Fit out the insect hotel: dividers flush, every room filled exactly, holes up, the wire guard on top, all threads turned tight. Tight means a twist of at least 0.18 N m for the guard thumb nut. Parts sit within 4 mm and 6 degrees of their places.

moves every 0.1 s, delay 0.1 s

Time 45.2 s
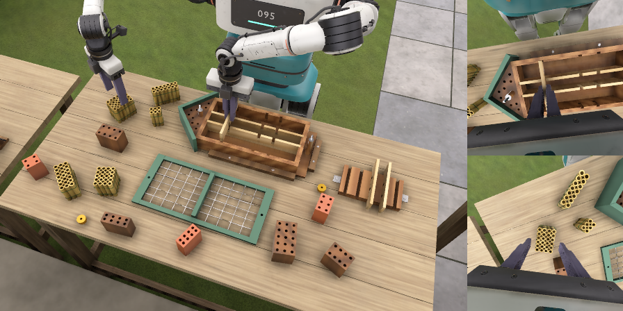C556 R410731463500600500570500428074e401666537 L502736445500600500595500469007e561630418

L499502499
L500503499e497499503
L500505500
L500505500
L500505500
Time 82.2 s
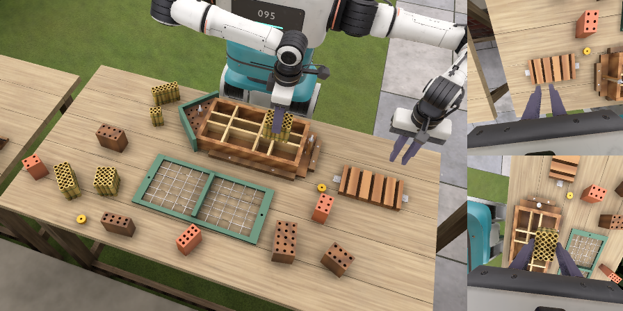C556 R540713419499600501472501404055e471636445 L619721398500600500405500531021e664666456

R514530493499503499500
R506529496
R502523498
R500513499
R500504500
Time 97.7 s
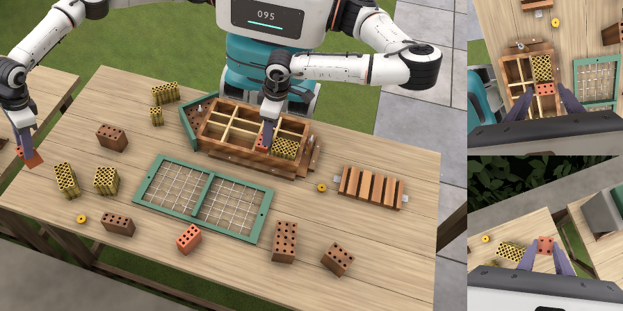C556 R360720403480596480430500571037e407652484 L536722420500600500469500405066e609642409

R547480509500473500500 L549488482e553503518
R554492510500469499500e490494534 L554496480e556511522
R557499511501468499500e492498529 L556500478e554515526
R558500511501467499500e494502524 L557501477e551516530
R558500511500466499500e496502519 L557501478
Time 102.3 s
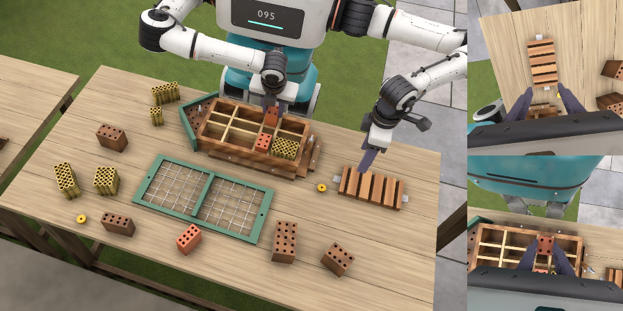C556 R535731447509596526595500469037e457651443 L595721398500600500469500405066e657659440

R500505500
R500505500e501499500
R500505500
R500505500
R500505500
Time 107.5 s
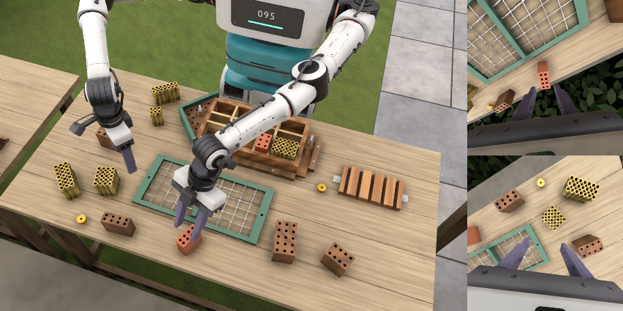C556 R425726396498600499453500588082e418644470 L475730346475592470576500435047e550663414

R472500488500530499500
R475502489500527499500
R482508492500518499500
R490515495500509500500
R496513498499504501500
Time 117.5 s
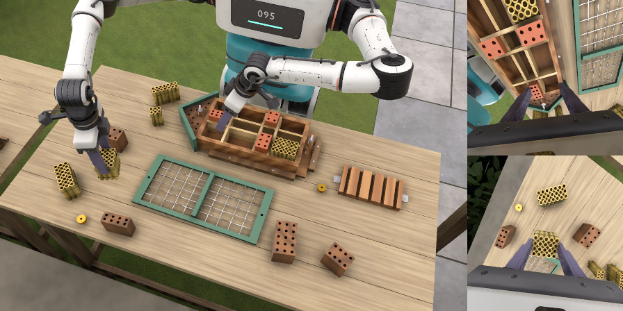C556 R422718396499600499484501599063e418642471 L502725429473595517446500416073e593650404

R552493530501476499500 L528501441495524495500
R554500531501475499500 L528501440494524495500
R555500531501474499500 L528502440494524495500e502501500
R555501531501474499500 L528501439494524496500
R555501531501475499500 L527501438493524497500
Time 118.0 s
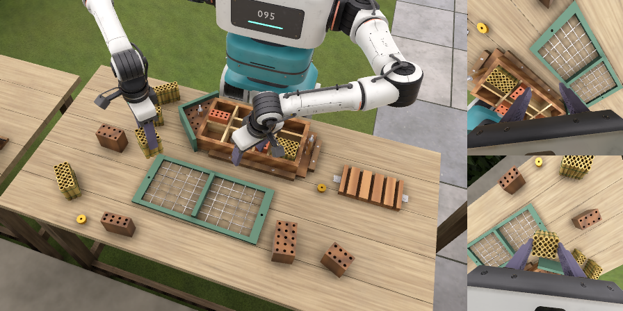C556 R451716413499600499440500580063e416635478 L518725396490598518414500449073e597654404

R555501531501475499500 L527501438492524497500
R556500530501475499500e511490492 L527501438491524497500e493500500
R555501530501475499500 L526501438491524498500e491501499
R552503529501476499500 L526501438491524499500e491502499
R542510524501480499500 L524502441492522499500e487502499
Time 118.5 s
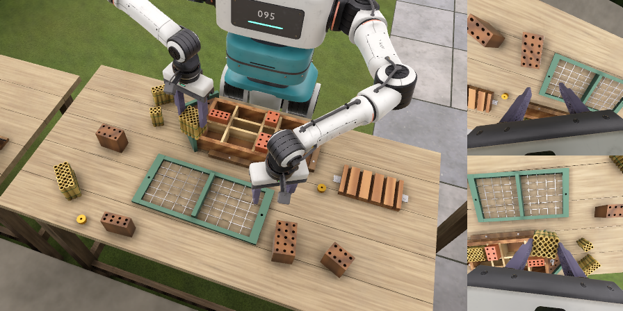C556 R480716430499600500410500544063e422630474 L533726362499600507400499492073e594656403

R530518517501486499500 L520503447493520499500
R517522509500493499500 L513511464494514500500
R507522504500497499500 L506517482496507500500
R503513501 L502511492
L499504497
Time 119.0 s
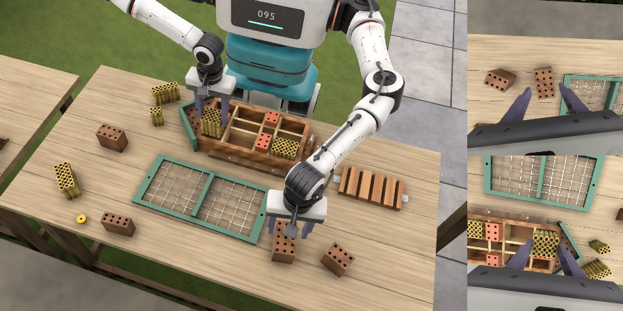C556 R489726435500600500405500530063e426633467 L540731346500600501401500513073e589659403

hold
hold
R499500500
R499502500
R500503501
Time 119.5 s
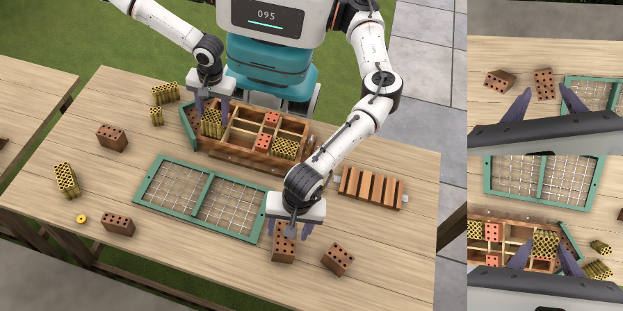C556 R489726435500600500405500531063e426633467 L540731346500600500401500513073e589660403

R500504501
R500505500
R500506500
R500505500
R500505500
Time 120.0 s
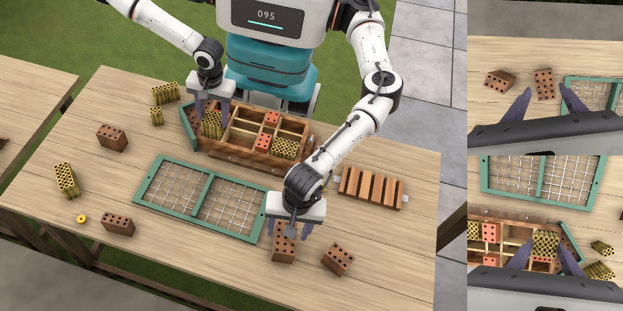C556 R489729435500600500405500531063e426634466 L540731346500600500401500513073e589660403

R500505500
R500505500
R500505500
R500506500
R500506500
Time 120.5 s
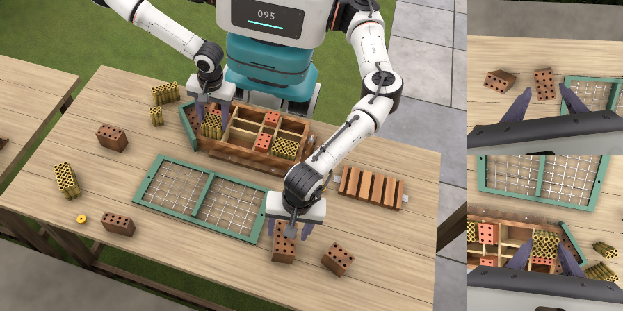C556 R489732435500600500405500530063e426636465 L540731346500600500401500513073e589660403

R500505500
R500505500
R500505500
R500505500
R500505500
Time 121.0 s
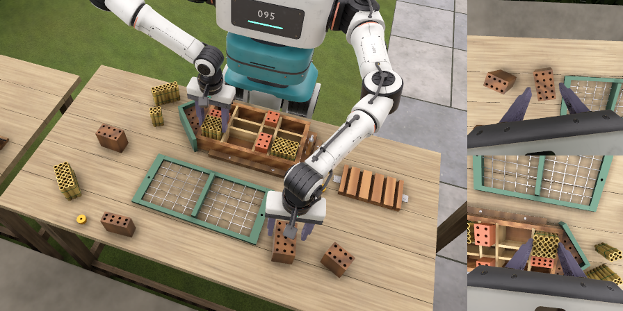C556 R489735435500600500405500531063e427637464 L540731346500600500401500513073e589660403

R500505500
R500505500
R500505500
R500505500500500500512
R500504499
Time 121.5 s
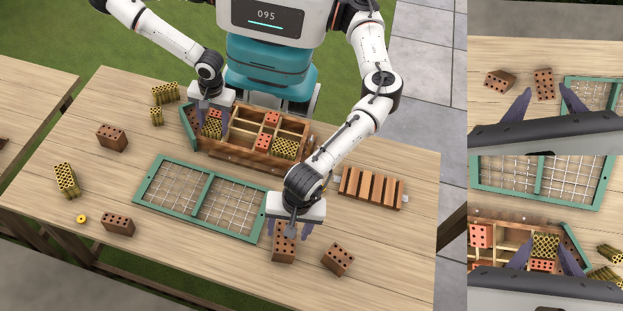C556 R489738435500600500405500530063e427639463 L540731346500600500401500513073e589660403

hold
R500500500
hold
hold
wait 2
R500490500
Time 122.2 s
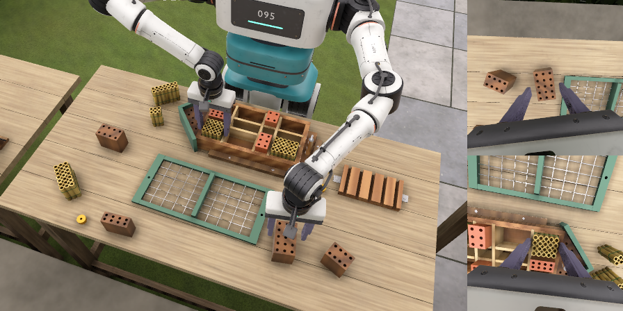C556 R489739435500600500405500530075e427639463 L540731346500600500401500513073e589660403

R498479500500499500500
R488471500500494500500
R476469499499487500487
R461480497498479500500e474498534
R448494497498473501500
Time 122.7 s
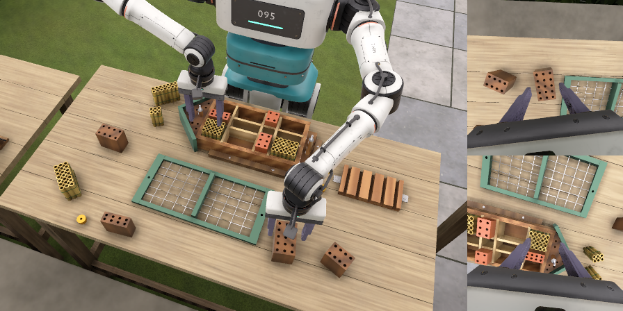C556 R478726434501600498401501511075e418635475 L540731346500600500401500513073e589660403

R443500497498470501500
R443500497497469500500
R443500496497469500500
R443500497497469500500e483517538
R444501497497468500500e488515533
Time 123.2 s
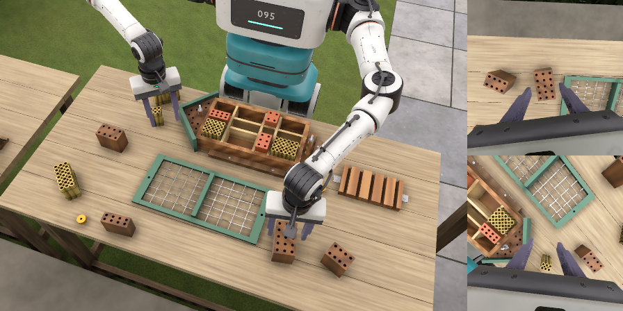C556 R447725432504600494411501455062e403646498 L540731346500600500401500513073e589660403

R444500497497468500500e491514529
R444500497498469499500
R445500497498470499500
R449502497498471499500
R456504498499475499500
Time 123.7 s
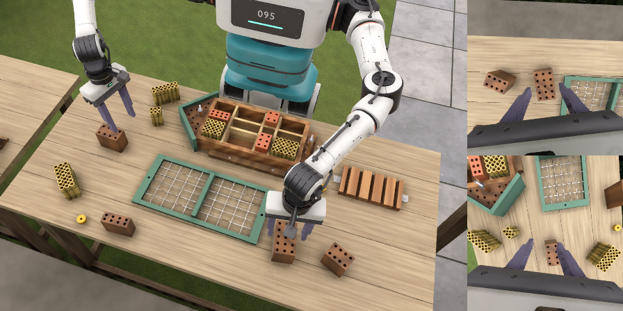C556 R416726430512599494451500413062e400653509 L540731346500600500401500513073e589660403

R472510498499484500500
R487515499500492500500
R496510500500497501500
hold
hold
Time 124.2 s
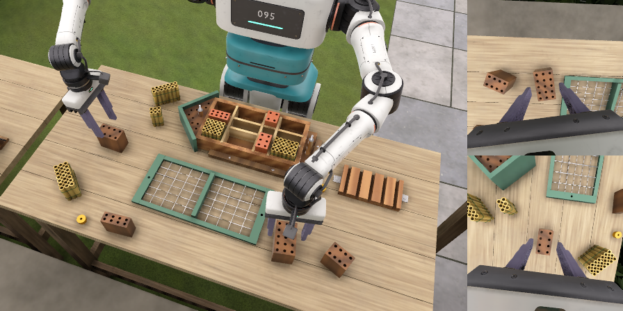C556 R408730430513599495465500406062e399655508 L540731346500600500401500513073e589660403

R500500500500500500500
hold
hold
R501507500
R501514500
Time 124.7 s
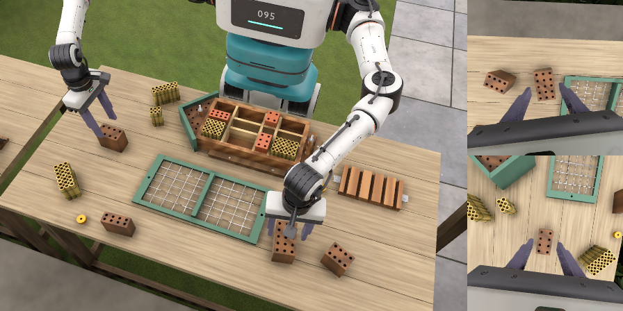C556 R408732430513599495465500406062e399655508 L540731346500600500401500513073e589660403

R500517501
R500516500e500501499
R500516500e500501499
R500513500500500500470e500502498
R500508500
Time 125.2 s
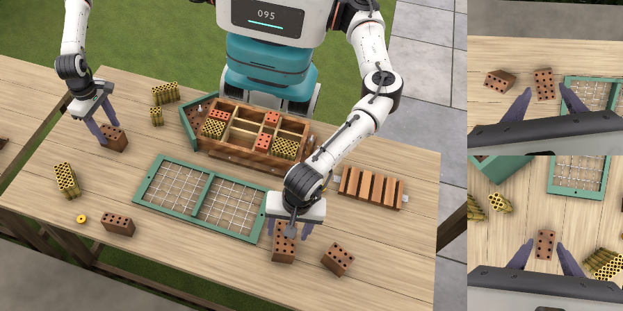C556 R408740430513599495465500406062e399657506 L540731346500600500401500513073e589659403

R500503500
hold
hold
hold
hold
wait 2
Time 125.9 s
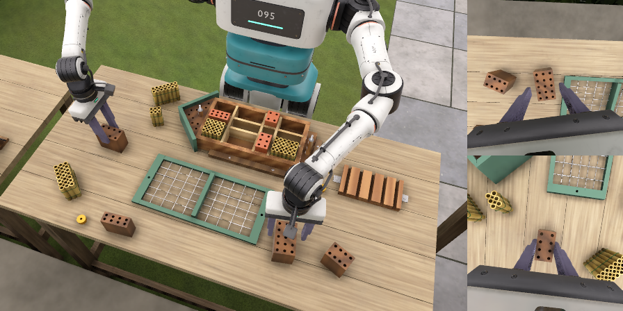C556 R408741430513599495465500406043e399657506 L540731346500600500401500513073e589659403

hold
R500489500
R501476500
R504462500
R509453500
R525455501
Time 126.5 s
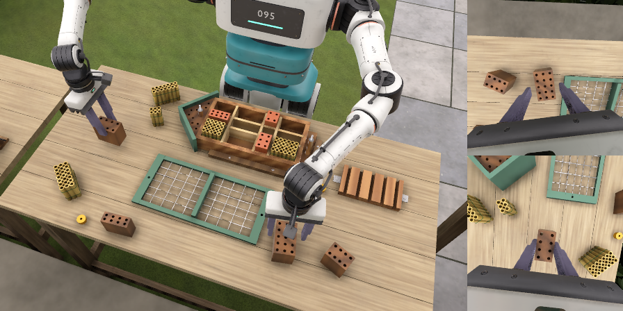C556 R410726430513599495465500406043e399654508 L540731346500600500401500513073e589659403

R542464503e503485499
R553479504500499500500e503487496
R559492504e503490492
R562499504e504491486
R562500504e506490480 L500500500
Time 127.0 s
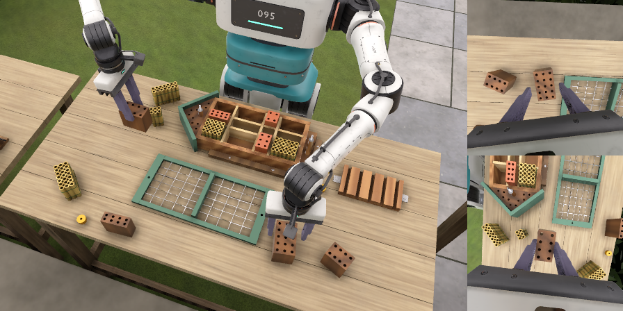C556 R439716433512599495466500406043e401647505 L540731346500600500401500513073e589660403

R562500504500499499500e509487475
R563500503e512484470
R563500503e516483466
R563500504e520483463
R563500504500499499500e525483460
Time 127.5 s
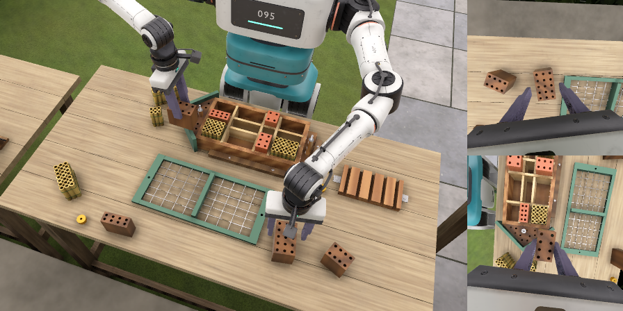C556 R473716435512599495466500406043e410638488 L540731346500600500401500513073e589660403

R563500503e530483459
R563500503e536484459
R563500503e541485460
R563499503e545487462
R564499503500499498500e549489466
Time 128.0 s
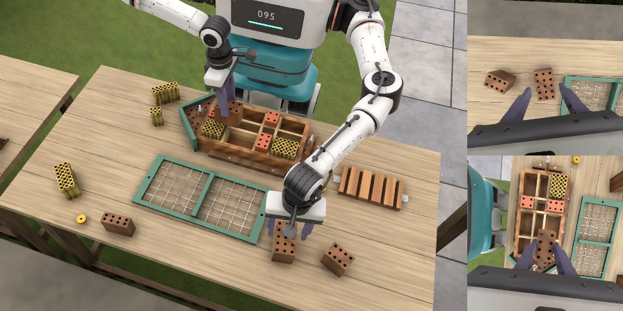C556 R508716438512599496467500406043e432629465 L540731346500600500401500513073e589659403

R564500503
R564500503499499499500
R563499502
R560501502
R548509502
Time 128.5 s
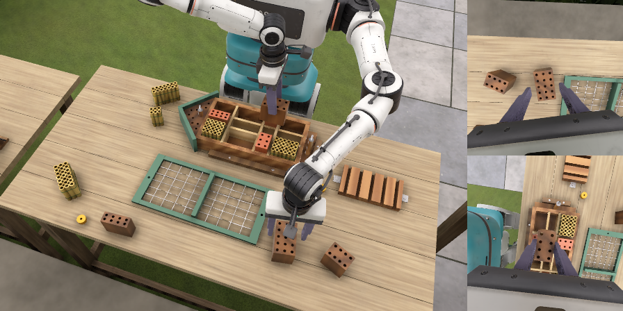C556 R542716441512599496469499405043e463626452 L540731346500600500401500513073e589660403

R534517502
R519521500e521508493
R508520499500499499500e511507495
R502512499e504504498
hold
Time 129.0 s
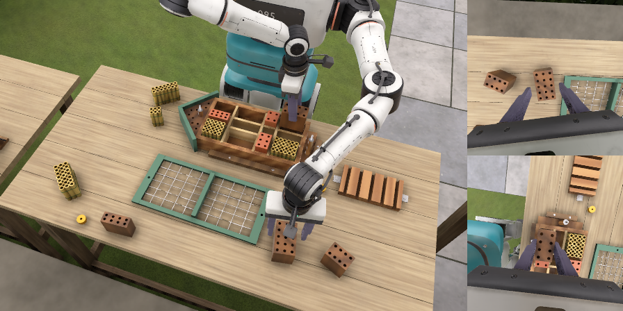C556 R551726441513599496469500405043e474629448 L540731346500600500401500513073e589660403

R500500500
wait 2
R500501500
R500503500
R500504500
R500505500
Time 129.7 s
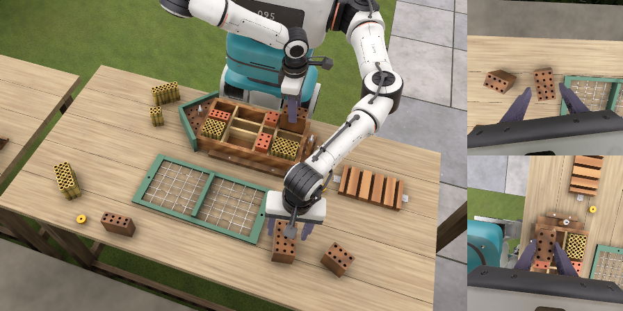C556 R551727441513599496469500405043e474630448 L540731346500600500401500513073e589660403

R500505500
R500505500
R500505500
R500505500
R500505500
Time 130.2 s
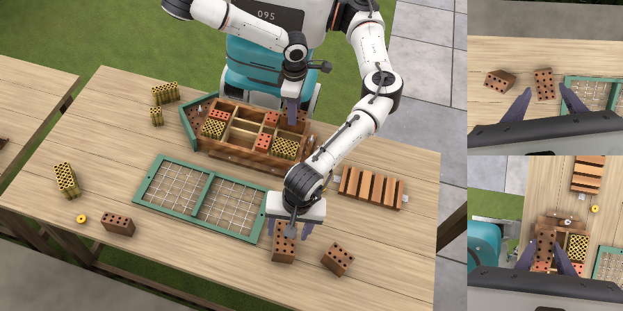C556 R552730441513599496469500405043e475631447 L540731346500600500401500513073e589660403

R500505500
R500505500
R500506500
R500506500
R500505500
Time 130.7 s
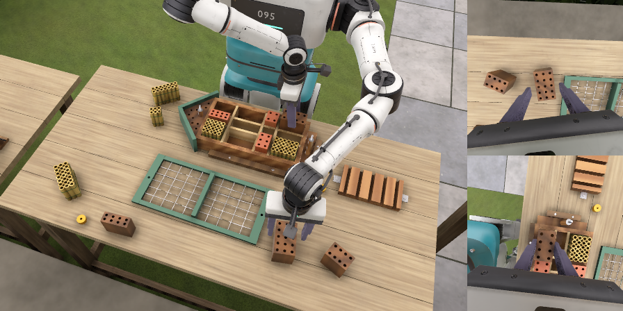C556 R552733441513599496469500405043e476633447 L540731346500600500401500513073e589660403

R500505500
R500505500
R500505500
R500505500
R500505500
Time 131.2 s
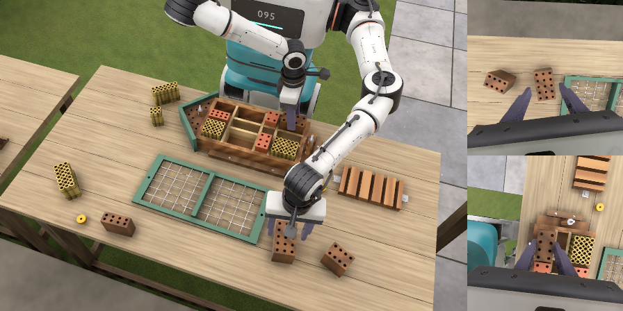C556 R552736441513599496469500405043e477634446 L540731346500600500401500513073e589660403

R500505500
R500505500500500499512
R500503500
hold
hold
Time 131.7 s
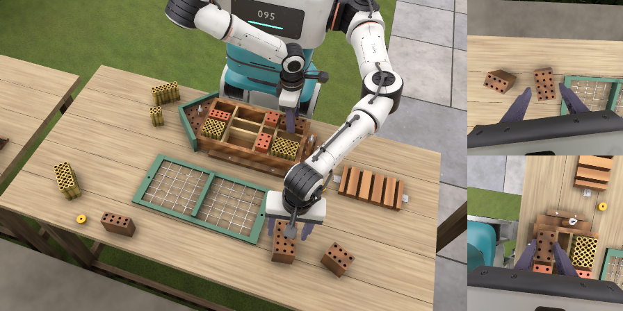C556 R552738441514599496469500405053e477635446 L540731346500600500401500513073e589660403

hold
R500501500
hold
hold
hold
L500506500
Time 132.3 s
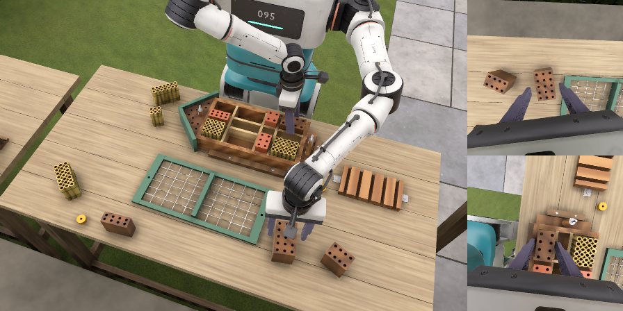C556 R552739441514599496469500405055e477635446 L540731346500600500401500513073e589660403

L500513500
L501517500
L501517500
L500516500
L499513500500501500471
